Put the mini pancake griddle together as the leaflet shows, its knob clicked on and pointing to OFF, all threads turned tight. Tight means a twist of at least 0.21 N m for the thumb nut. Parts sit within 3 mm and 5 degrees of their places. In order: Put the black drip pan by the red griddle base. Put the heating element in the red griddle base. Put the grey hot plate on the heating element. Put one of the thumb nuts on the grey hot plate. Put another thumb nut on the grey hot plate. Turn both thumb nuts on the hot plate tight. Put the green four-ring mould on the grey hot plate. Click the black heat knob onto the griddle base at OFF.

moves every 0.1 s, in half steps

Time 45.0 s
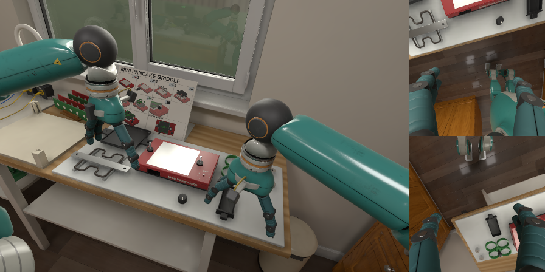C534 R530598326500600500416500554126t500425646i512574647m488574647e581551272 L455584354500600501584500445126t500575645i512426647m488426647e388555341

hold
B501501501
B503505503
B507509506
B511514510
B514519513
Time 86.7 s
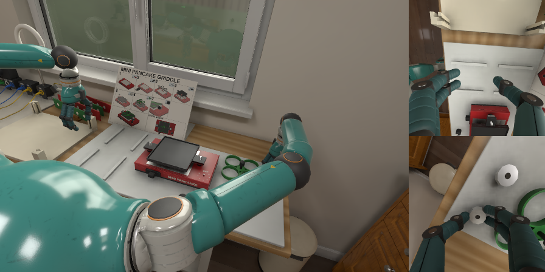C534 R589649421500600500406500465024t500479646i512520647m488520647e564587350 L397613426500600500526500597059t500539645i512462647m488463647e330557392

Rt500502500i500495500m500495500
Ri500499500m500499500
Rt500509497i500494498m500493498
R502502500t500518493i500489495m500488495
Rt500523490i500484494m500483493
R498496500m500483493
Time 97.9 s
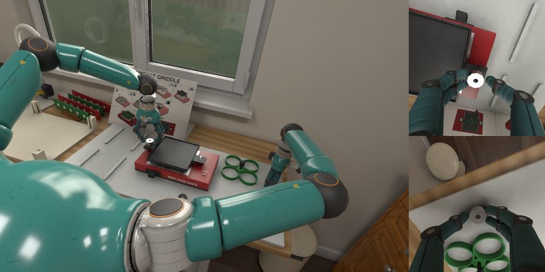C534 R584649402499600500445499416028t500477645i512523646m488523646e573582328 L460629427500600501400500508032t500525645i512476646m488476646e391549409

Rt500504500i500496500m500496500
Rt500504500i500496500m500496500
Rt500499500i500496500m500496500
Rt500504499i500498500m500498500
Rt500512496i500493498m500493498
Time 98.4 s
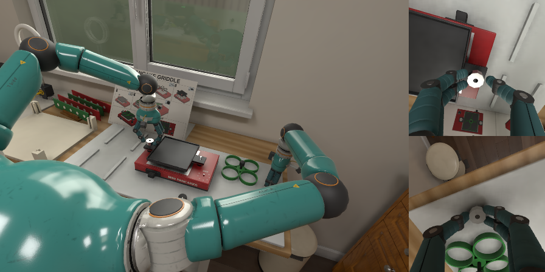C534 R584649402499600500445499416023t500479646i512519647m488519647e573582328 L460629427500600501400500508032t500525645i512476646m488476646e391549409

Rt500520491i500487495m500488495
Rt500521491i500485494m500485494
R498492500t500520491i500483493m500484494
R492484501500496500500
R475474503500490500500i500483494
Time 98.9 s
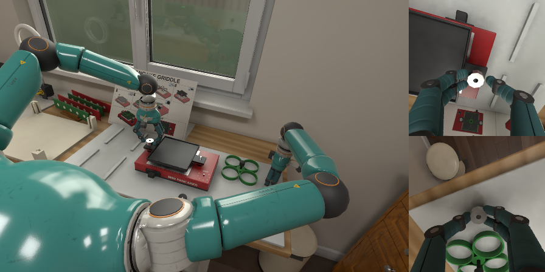C534 R583647402499600500446499416018t500483644i512519646m488518646e573581328 L460629427500600501400500508032t500525645i512476646m488476646e391549409

R457464506500484500500
R436456509500476500500
R417456513500468500500e494482511
R403460515500462500500e492480517
R395464516500460500500 L500502500
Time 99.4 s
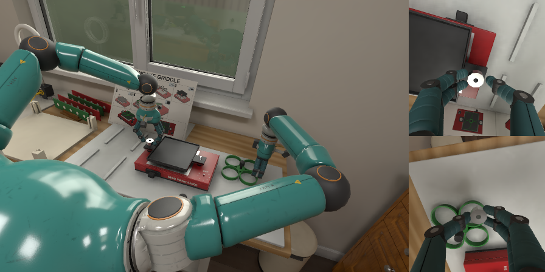C534 R567637404500600500465500406018t500483644i512519646m488518646e572577330 L460629427500600501400500508032t500525645i512476646m488476646e391549409

R393468515500458502500
R391466517500456502500
R391468515500458502500
R391468515500458502500
R393472515500458502500e472490555
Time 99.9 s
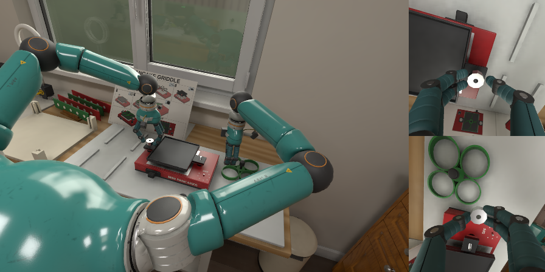C534 R534627409499600500509500400018t500483644i512519646m488518646e568576341 L460629427500600501400500508032t500525645i512476646m488476646e391549409

R395476516500460500500e468490558
R407482513500464500500e466494558
R424488510498470502500e471500547
R446494509500478502500e480500531
R467502506500486500500e487502520
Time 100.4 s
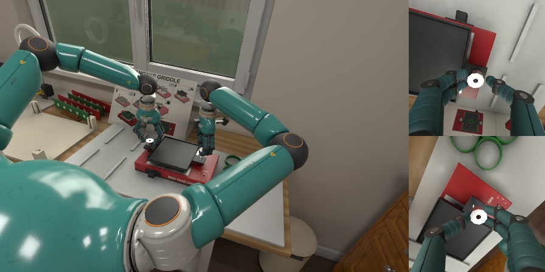C534 R511623412499600499540500408018t500483644i512519646m488518646e560575355 L460629427500600501400500508032t500525645i512476646m488476646e391549409

R484502502e495500509
hold
R500498500500500502500
hold
R502500500
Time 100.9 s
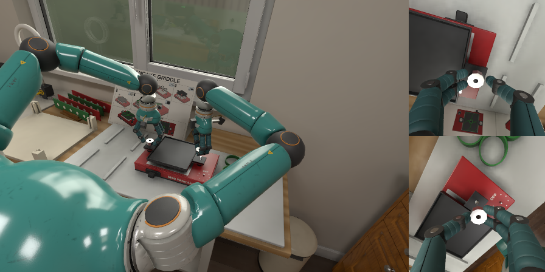C534 R509623412499600499542500409018t500483644i512519646m488518646e559575356 L460629427500600501400500508032t500525645i512476646m488476646e391549409

hold
hold
hold
R502504502500496498500
R503508505498492498500
R505512505496490497500
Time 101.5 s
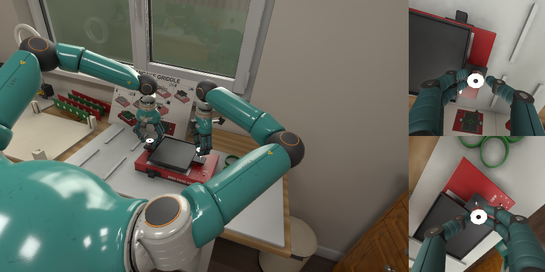C534 R510624412500600499545499411018t500483644i512519646m488518646e558575357 L460629427500600501400500508032t500525645i512476646m488476646e391549409

R507514505496488497500
R505514505498488498500
R504514503500492498500t500519492i500483493m500484494
R502514500500496498500
R502514500
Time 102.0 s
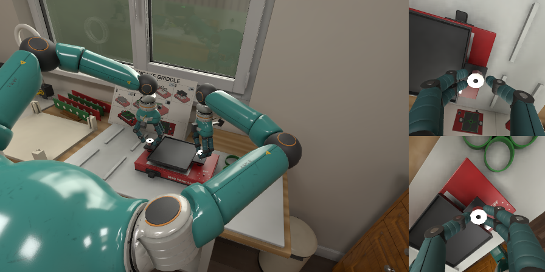C534 R511628413502600497552497415018t500483645i512519646m488518646e558577358 L460629427500600501400500508032t500525645i512476646m488476646e391549409

R500512500
R500512500
R500510500
R500506500
L500500500
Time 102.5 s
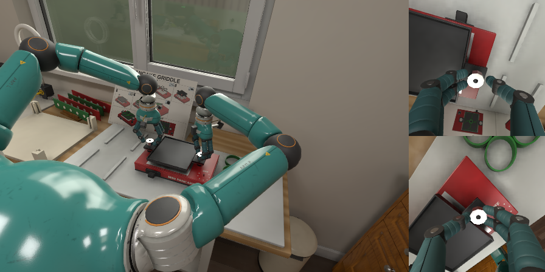C534 R511630413502600497552497415018t500483645i512518646m488518646e558578358 L460629427500600501400500508032t500525645i512476646m488476646e391549409

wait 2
Lt500495500i500504500m500504500
hold
Lt500495500i500504500m500504500
Lt500495500i500504500m500504500
Lt500499500i500504500m500499500
Li500500501m500501500
Lt500491497i500505498m500507498
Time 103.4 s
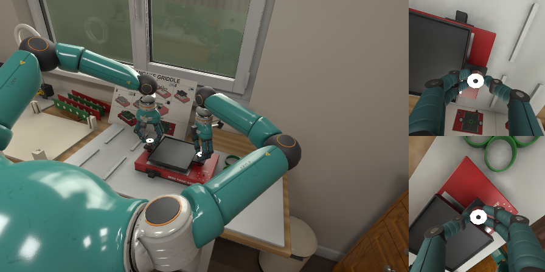C534 R511630413502600497552497415018t500483645i512518646m488518646e558578358 L460629427500600501400500508023t500520646i512480647m488479647e391549409

Lt500483493i500511496m500513496
hold
Li500512496m500512496
R502502500502526500500 L502500502500526500500t500485494
R504498501504574503500e508494489 L502500502498572500500t500484494m500513496
R504496501506606503500 L502500502500606500500i500512496
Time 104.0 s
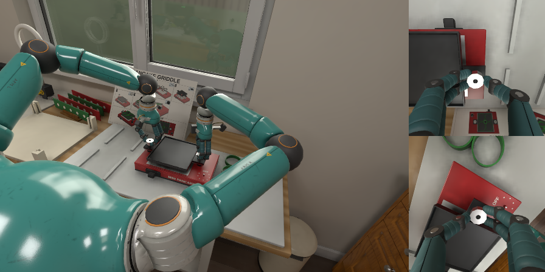C534 R511630413500600499518499402018t500483645i512518646m488518646e559578357 L460629428500600500410500543020t500518645i512482646m488480646e390551410

R504496499504616501500e503488492 L502500502500616500500t500483493i500513496m500514496
R504498499502618500500 L502500502500616500500t500481492i500514495m500515495
R504498499500618500500 L502500500500618500500
R502498498500616500500e498488498 L502500500500618500500t500480491i500516494m500516494e495516507
R502498498500618500500 L502500500500618500500m500517494
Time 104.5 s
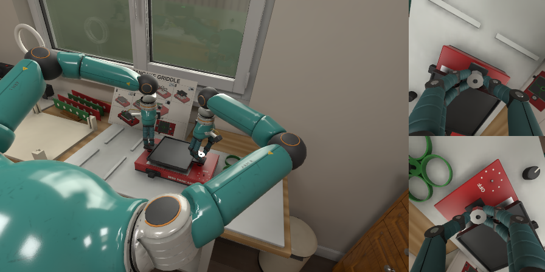C534 R512630413500600500420500440018t500482645i512518646m488518646e559575355 L461629428500600500498500600019t500518645i512482646m488480646e388558413

R502498498500618500500 L502500498500616500500
R502498498500616500500e501490494 L502500498500616500500
R500498498500618500500 L502500498500618500500
R500498498500618500500 L500500498500618500500
R500498498500618500500e498488498 L500500498500618500500e495510503
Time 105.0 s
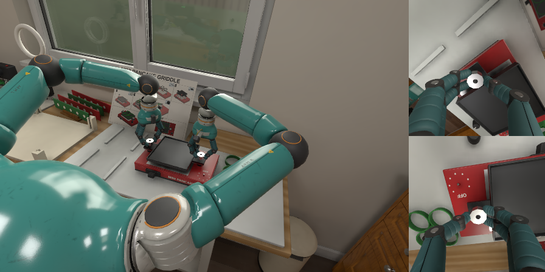C534 R512630413500600500411500545018t500482645i512518646m488518646e560573354 L461629428500600500589500546019t500518645i512482646m488481646e388564415

R498498498500618500500 L500500498500616500500
R498498498500618500500 L500500498500618500500
R498498500500616500500e496490501 L498500498500618500500
R498498500500618500500 L498500498500616498500
R498498500500618500500 L498500498500618500500
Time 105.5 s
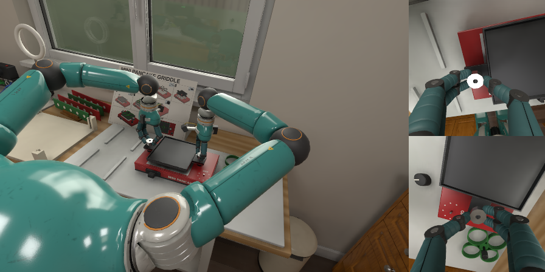C534 R512630412500600500501500600018t500482645i512518646m488518646e559571354 L461629427500600500581500441019t500518645i512482646m488481646e387568417

R498498502500618500500e496486499 L498500500500618500500e497512504
R498498502500618500500 L498500500500618500500
R498498502500616500500 L498500500500616500500
R500498502500618500500e496488499 L498500500498618500500
R500498502500618500500 L498500502498616500500
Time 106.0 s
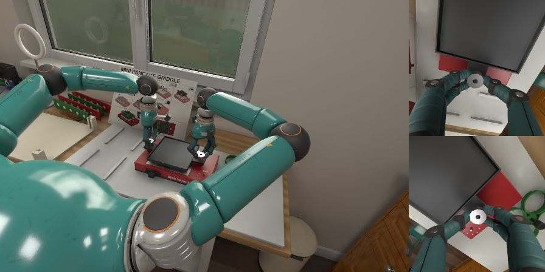C534 R511630412500600500585500553018t500482645i512518646m488517646e558568354 L461629427500600500494500400019t500518645i512482646m488481646e386572418

R500498502500618500500 L498500502500616500500e500508502
R501498504500616500500 L498500502500618500500
R501498504500616500500e494486501 L500500502500618500500
R502498502500592500500 L500500502500590500500
R502498502500544500500 L500500500500542500500
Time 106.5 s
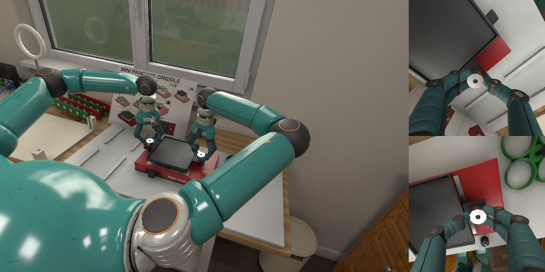C534 R511630413500600499588500452018t500482645i512518646m488517646e557565354 L460629427500600501410500457019t500518645i512482646m488481646e386575418

L500500500500512500500
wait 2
Rt500510496i500492497m500492497 Lt500490496i500508497m500508497
Rt500499500i500499500m500499500 Lt500501500i500501500m500501500
Rt500499500i500501500m500501500 Lt500501500i500499500m500499500
Rt500498500i500503500m500503500 Lt500502500i500497500m500497500
Rt500497500i500504500m500504500 Lt500503500i500496500m500496500
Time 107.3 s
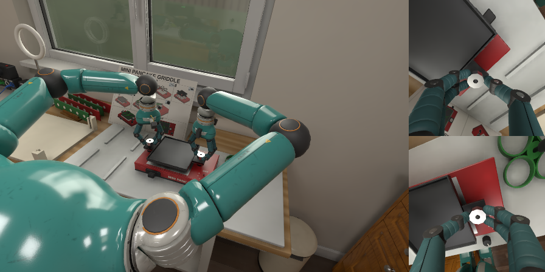C534 R511630413500600499587500450023t500479646i512520646m488520646e557565354 L460629427500600501409500459024t500520645i512480647m488479647e386575418

hold
Ri500501500 Lt500503500m500499500
hold
R498500498500476500500t500499500 L502500500500480500500i500499500
R498500498500436500500i500501500 L502500500500444500500t500501500
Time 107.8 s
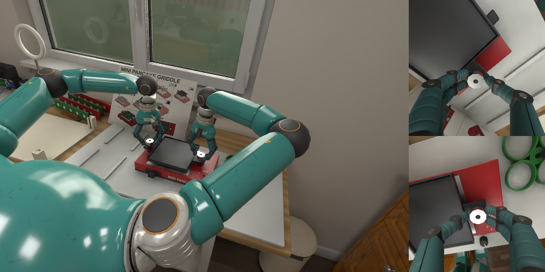C534 R511630413500600500593500463029t500477646i512522646m488522646e557565354 L460630427500600501415500448030t500524645i512477647m488476647e386575418

R500500498500404500500t500499500m500501500 L500500498500414500500e498488498
R500502498500390500500e502506500 L500500498500396500500
R500500498500386500500 L502500500500386500500
R500498498500382500500 L502498500500382500500
R502502498500382500500 L502502498500382500500
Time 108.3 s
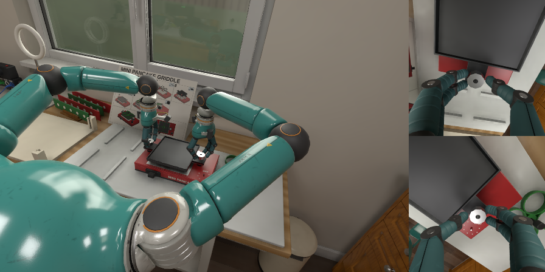C534 R511630412500600499578500563030t500476646i512523646m488523646e558568354 L461630427500600500500500400031t500524645i512477647m488476647e386572418

R502500498500382500500e505506497 L502498500500382500500e500484498
R502500498500382500500 L502500500500382500500
R500500500500382500500 L502500502500384500500
R502502500500382500500e502508500 L502500502500384500500e503484496
R502500500500382500500 L502500502500382500500
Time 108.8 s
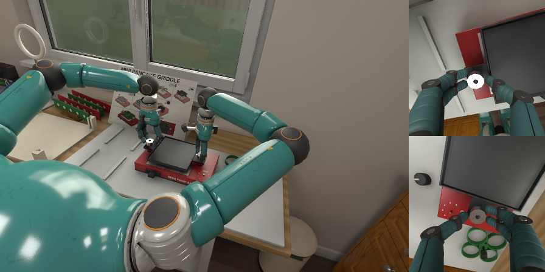C534 R512630412500600500478500598030t500476646i512523646m488523646e559570354 L461629427500600500589500455031t500524645i512477647m488476647e387568417

R502498500500382500500 L500498502500382500500
R502500500500384500500e500506502 L500500502500382500500
R502500502500384500500 L500500502500382500500e503476492
R502500502500382500500 L500500500500382500500
R500500502500382500500 L500498502500382502500
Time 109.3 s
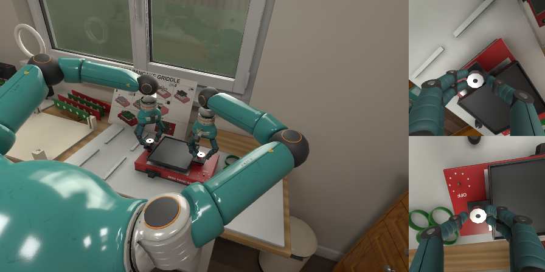C534 R512630413500600500403500524030t500476646i512523646m488523646e559572354 L461629428501600500579499561031t500524645i512477647m488476647e387563415

R500502500500382500500 L498502502500384502500
R500500502500382500500 L498500502500384500500
R500500502500382500500e499504506 L498500500500382500500
R500500502500382500500 L498500500500382500500
R498500502500382500500 L498498500500382500500e506474489
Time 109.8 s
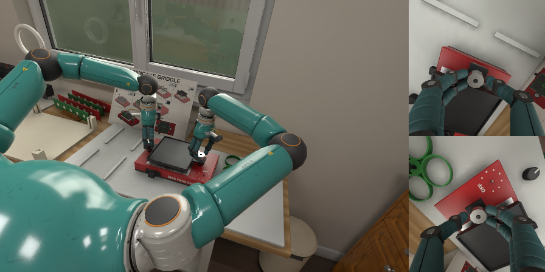C534 R512630413500600500436500423030t500476646i512523646m488523646e560575355 L461630428501600500481500598031t500524645i512477647m488476647e388559414

R498502502500384500500e497506506 L498500500500384500500
R498500502500384500500 L498498500500384500500
R498498500500386500500 L498498498500388500500
R498502498500392500500 L498502498500400500500
R498500500500418500500e500498500 L500500500500430500500
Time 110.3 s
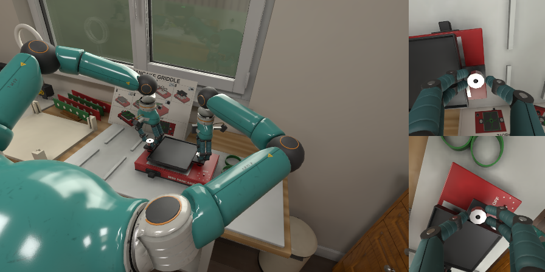C534 R511630413500600499527500404030t500476646i512523646m488523646e559578356 L460629427501600501409500542031t500524645i512477647m488476647e390552410

R500500500500462500500 L500500500500468500500
L500500500500492500500
hold
R500500500500500500500
Rt500505500i500496500m500496500 Lt500495500i500505500m500505500
hold
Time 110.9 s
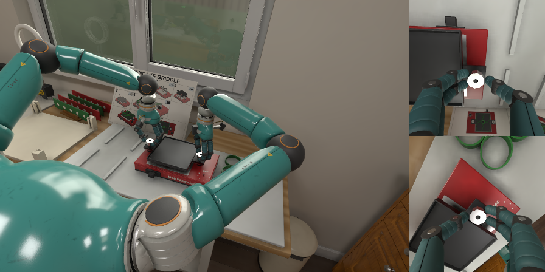C534 R511630413500600499543500410026t500478646i512521646m488522646e559577356 L460630427500600501404500529027t500522645i512479647m488478647e390552410

Rt500505500i500496500m500496500 Lt500495500i500505500m500505500
Ri500496500m500499500 Lt500495500i500505500m500501500
Rt500500499i500496501m500501500 Lt500496499i500503499m500503499
Rt500502499i500501500m500499500 Lt500489496i500509497m500510497
Rt500510497i500495498m500493498 Lt500482492i500514494m500516494
Rt500516494i500490496m500488496 Lt500486494i500511496m500512496
R500500500500524500500t500514495i500491497m500490497 L500500500500522500500t500485494i500512496m500513496
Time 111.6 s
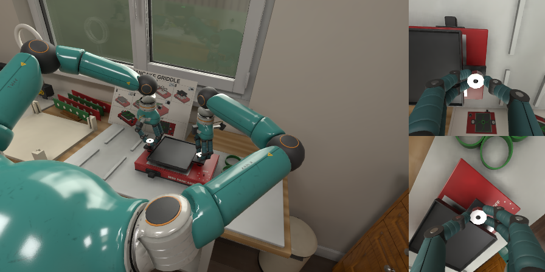C534 R511630413500600499543500410020t500482645i512518646m488520646e559577356 L460630427500600500404500529019t500518645i512482646m488481646e390552410

R500500500500566500500t500515494i500490496m500488496 L500498500500560500500
R500500498500598500500i500490496 L500498502500590500500t500484494i500512496
R502500498500612500500t500515494i500489496m500487496 L502500502500606500500i500513496
R502500498500616500500t500516494e501488496 L502500500500614500500t500484493m500514495e497516508
R500500498500616498500i500489496 L502500500500616500500t500483493i500514495
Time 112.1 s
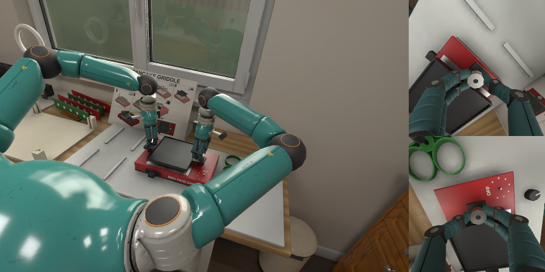C534 R512630413500600500448500415019t500482645i512517646m488520646e560576355 L461630428500600500467500594019t500518645i512482646m488481647e388556413

R500500498500616498500t500517493m500487496 L502500500500618500500
R500500500500618500500i500488496m500486496e500492500 L502500500500618500500m500515495
R500500500500618500500 L502500498500618500500t500481492i500515495
R500498500500618500500m500486495 L502500498500618500500i500515494m500516494
R500500500502618500500t500520491i500486494m500484494e501490494 L502500498500616500500t500480491i500516494
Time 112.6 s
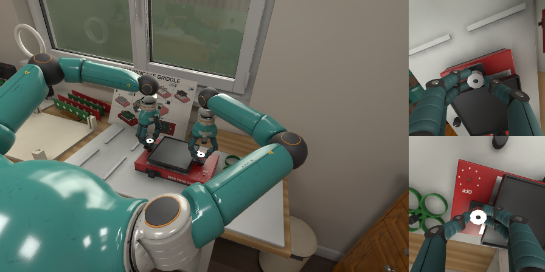C534 R512630412500600499400500509019t500482645i512517646m488520646e559574355 L461630428500600500570500571019t500518645i512482646m488482646e388562415

R500500500502616500500i500485494m500483494 L500500498500616500500m500516494
R500498500500618500500 L500500498500618498500e497510504
R500498500500618500500m500484494e496486499 L500500498500618500500t500479491
R500500500500618500500 L500500498500618500500
R500500500500618500500 L500500498500618500500
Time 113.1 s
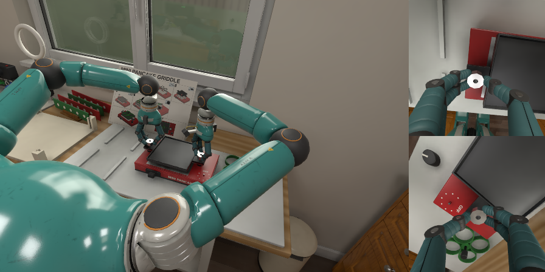C534 R511630412500600500464500593019t500482645i512517646m488520646e559571354 L461630427500600500595500468019t500518645i512482646m488482646e387567416

R500498502500618500500e498492500 L498500498500618500500
R500498502500618500500 L498500498500616500500
R500500500500618500500e496486499 L498500500498616500500
R502500500500618500500 L498500500498618500500
R502500502500618500500 L498500500500618500500
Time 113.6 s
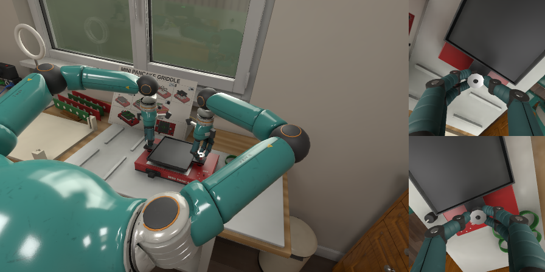C534 R511630412500600500567500574019t500482645i512517646m488519646e559569354 L461630427500600500514500401019t500518645i512482646m488482646e386571418

R502498502500618500500e496490501 L498500500500618500500e495508503
R502498500500618500500 L498500500500618500500
R502500500500618500500 L500500500500618500500
R502500500498614500500e496488499 L500500502498612500500
R502498500498610500500 L500500502498602500500
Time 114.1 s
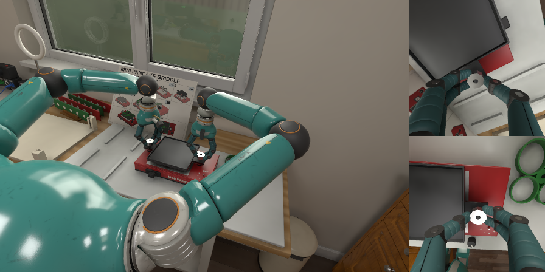C534 R511630413500600500597500474019t500482645i512517646m488519646e558566354 L460630427500600500419500441019t500518645i512482646m488482646e386574418

R502498500500584500500 L500500500500576500500
R500500500500540500500 L500500500500536500500
R500498498
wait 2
Rt500511496i500493497m500492497 Lt500489496i500508497m500508497
Rt500499500i500499500m500499500 Lt500501500i500501500m500501500
Rt500498500i500501500m500501500 Lt500501500i500499500m500499500
Rt500498500i500503500m500503500 Lt500502500i500497500m500498500
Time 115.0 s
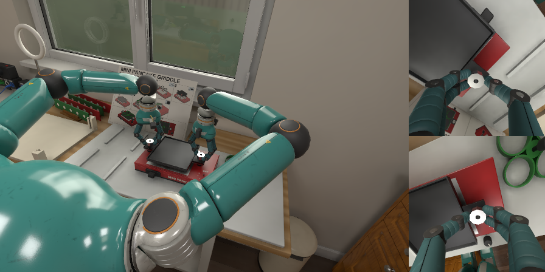C534 R511630413500600500586500448023t500479646i512518646m488521646e557566354 L460630427500600500407500463023t500520646i512481647m488480647e386576419

Rt500498500i500504500m500504500 Lt500503500i500496500m500496500
R500500500 Li500496500
Rm500501500 Lm500497500
Rt500498500i500501500 Lt500502500m500499500
Ri500501500
Rt500498500i500501500
R500500500500476500500 L500500500500478500500
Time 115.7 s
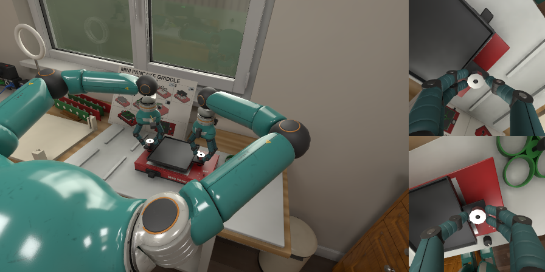C534 R511630413500600500586500448030t500476646i512522646m488524646e557566354 L460630427500600500407500463031t500524646i512477647m488476647e386576419

R500500498500434500500i500501500e500500500 L500500498500440500500e500488498
R500500498500402500500 L502498498500410500500
R498500498500388500500 L502498498500392500500
R500502498500384500500 L502500500500386500500
R500500498500384500500e502506500 L502500500500384500500
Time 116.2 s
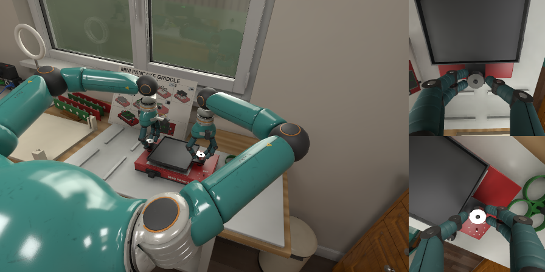C534 R511630412500600499590500543031t500475646i512523646m488524646e558568354 L461630427500600500475500403031t500524646i512477647m488476647e386573418

R502500498500382500500 L502500500500382500500
R500498500500382500500 L502500500500382500500e503478496
R502500498500384500500 L502500500500382500500
R502500498500382502500e502504498 L502498500500382500500
R502500500500382500500 L500500500500384502500
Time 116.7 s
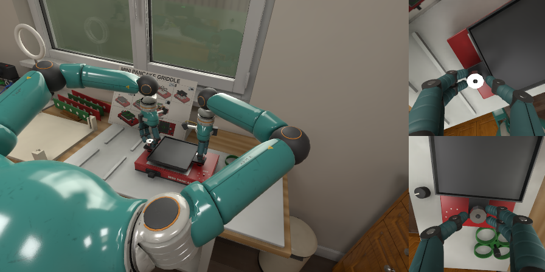C534 R512630412500600500501500600031t500475646i512523646m488524646e559570354 L461630427501600500576500435031t500524646i512477647m488476647e386569417

R502500500500382500500 L500500502500382502500
R502502500500384500500 L502500502500382500500
R502500502500384500500e500504502 L502500502500384500500
R500500502500382500500 L500500502500384500500
R500500502500382500500 L500498502502382500500e503478492
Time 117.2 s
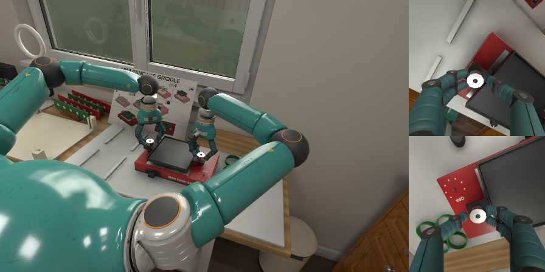C534 R512630413500600500411500546031t500475646i512523646m488524646e559572354 L461630428501600500592499540031t500524646i512477647m488476647e387565416

R502502500500384500500 L498502502500382502500
R502498502500382500500e500506502 L498500502500382500500
R499498504500382500500 L498498502500382500500
R498500502500384500500 L498498500500384500500
R498502500500382500500e499506504 L498502500500384500500e503476490
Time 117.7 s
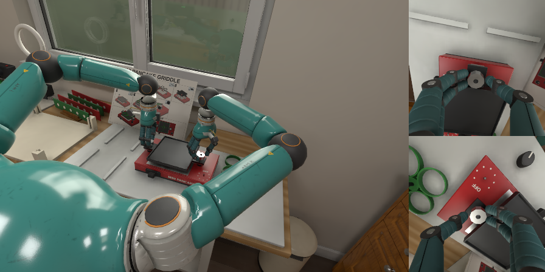C534 R512630413500600500419500441031t500475646i512523646m488524646e560575355 L461630428500600500505500600031t500524646i512477647m488476647e388560414

R498500502500382500500 L498500500500384500500
R498500502500382500500 L498500500500382500500
R498502502500382500500e497506506 L498500500500382500500
R498500500500386500500 L500500498500388500500
R498498500500390500500 L500500498500398500500
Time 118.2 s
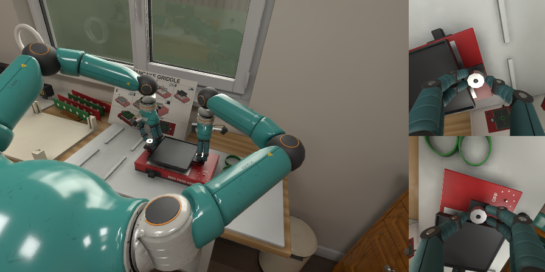C534 R511630413500600499516499401031t500475646i512523646m488524646e559577356 L460630427500600501414500551031t500524646i512477647m488476647e389554411

R500500498500416500500 L498500500500424500500
R500500500500460500500 L500498500500464500500
L500500500
hold
hold
Rt500505500i500496500m500495500 Lt500495500i500505500m500505500
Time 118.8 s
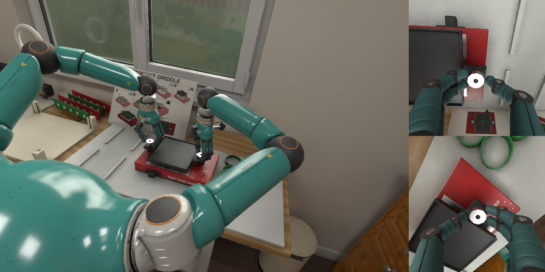C534 R511630413500600499543499410031t500476646i512523646m488524646e559578356 L460630428500600501404500529030t500524646i512477647m488477647e390552410

hold
Rt500505500i500496500m500495500 Lt500495500i500505500m500505500
Rt500501500i500496500m500495500 Lt500495500i500501500m500506500
Ri500499501m500500499 Lt500499500i500501500m500501500
Rt500509497i500495499m500494498 Lt500492497i500508498m500506498
Rt500517493i500490496m500489496 Lt500485494i500513496m500511496
Rt500523490i500484494m500484494 Lt500484493i500513495m500512495
R500500500500524500500i500485494m500484494 L500500500500522500500i500513495m500512495
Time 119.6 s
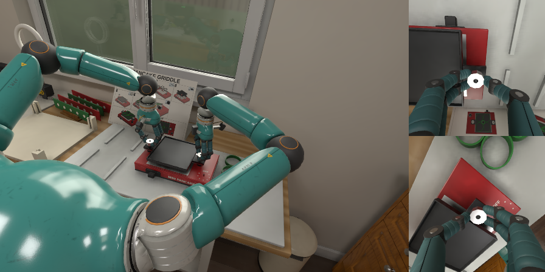C534 R511630413500600499541499409020t500481645i512518646m488519646e559578356 L460630428500600501405500531019t500518645i512482647m488483646e390552410

R502500500500568500500i500485494m500484494e500492498 L500500500500560500500m500512496
R502500498500598500500 L500500500500590500500t500485494e493514507
R502500498500612498500m500483494 L500500500500608500500
R502500498500616500500t500518492i500487495m500485495 L502500500500616500500t500484494i500513496m500513496
R502500498500616500500t500514494i500490496m500488496e500488498 L502500500500616500500t500485494m500512496
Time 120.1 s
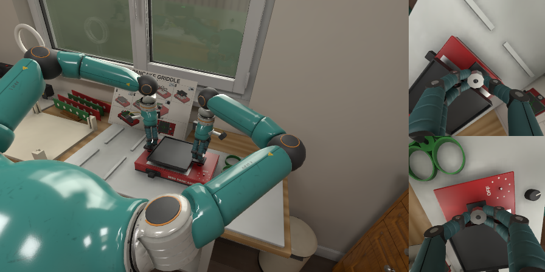C534 R512630413500600499458499409020t500481645i512518646m488519646e560576355 L461630428500600500457500590019t500518645i512482647m488483647e388557413

R500500498500618500500 L502500500500616500500
R500500498500618498500 L502500500500618500500
R500500498500618500500i500490497 L502500500500618500500e501516506
R500500498500618500500t500516494i500489496 L500500500500618500500
R500500498500618500500e498488498 L500500498500618500500
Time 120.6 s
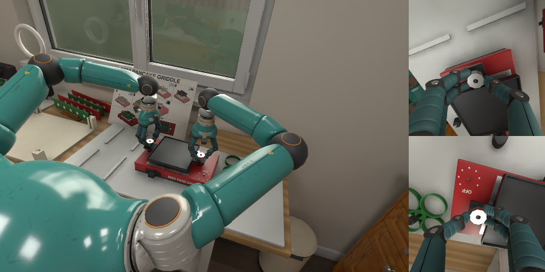C534 R512630412500600500400500509020t500481645i512518646m488519646e560574355 L461630428500600500571500571019t500518645i512482647m488483647e388563415

R500500500500616500500 L500500498500616500500
R500500500500616500500m500487496 L500500498500616500500t500484493i500513495
R500500500500618500500e498490498 L500500498500618500500t500485494
R500500500500618500500t500519492i500487495m500485495 L500500498500618498500e499512504
R500498500500618500500t500521491i500485494m500484494 L500500498500618498500
